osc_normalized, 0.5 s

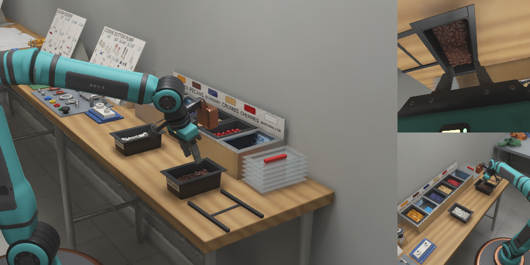R 499 253 103, 17 30 -94, -86 51 1, 48. Camera 1153 -1058 782, -40 83 -38, 90 43 -1

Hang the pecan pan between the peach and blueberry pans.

[0.012, -0.044, -0.020, 0.000, 0.000, 0.000, 0.13]
